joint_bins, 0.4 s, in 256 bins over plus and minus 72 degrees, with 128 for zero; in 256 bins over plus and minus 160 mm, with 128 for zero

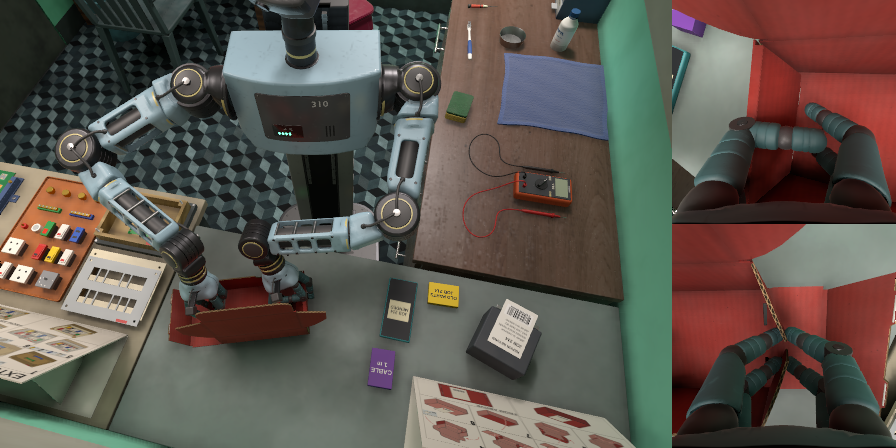R joints 64 66 -86 119 -123 66 -38, 458 -240 838, 31 4 -95, 13 -99 0, 0, tips 18 -7 131, 19 8 131, -19 6 129, -19 -9 130. L joints 70 -2 -98 85 -131 102 9, 432 -28 834, 36 34 -87, 23 -94 -27, 0, tips 19 29 131, 19 20 84, -19 -32 135, -19 26 129. Torso joints 687. Base. Camera 748 105 1834, -47 -4 -88, -3 100 -3

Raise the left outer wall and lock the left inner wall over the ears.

128 126 128 129 127 129 131 0 128 128 128 128 128 128 128 128 128 128 128 128 129 128 129 129 129 130 128 0 128 128 128 128 131 128 128 129 128 128 128 128 128 128 128 128
